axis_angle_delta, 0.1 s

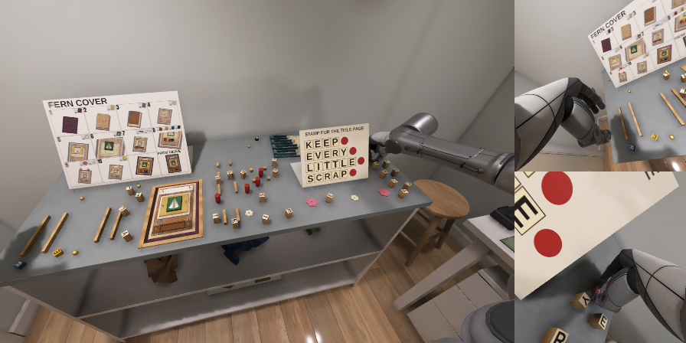R 692 -617 18, 5 -24 -97, 98 19 0, 3, tips 16 37 134, 18 64 135, 7 47 76, -11 44 68. L 519 521 212, 0 0 -100, -97 -26 0, 43, tips 14 -21 134, 25 -80 135, 6 -81 135, -12 -81 131. Base. Head -12 41. Camera 136 -17 534, 73 -15 -66, -20 -98 0

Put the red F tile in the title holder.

right position: 0.0 0.0 0.8; gripper: 0.0; thumb: 0.1 0.9 -0.3; index: 0.1 -0.9 -0.3; middle: 0.0 0.0 -0.2; ring: 0.0 0.0 -0.2
left position: 0.0 0.0 0.0; thumb: 0.0 0.0 0.0; ring: 0.0 0.0 0.0
base: 0.0 0.0 0.0
